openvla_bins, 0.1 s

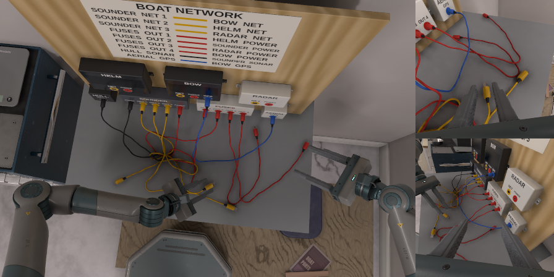R 291 68 1018, -68 -32 66, 55 -82 18, 75. L -6 171 1210, 62 -18 77, 48 86 -18, 33. Base. Camera 1271, 0 -21 -98

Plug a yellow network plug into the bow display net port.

128 128 128 128 128 128 148 128 129 134 128 128 128 66 128 128 128
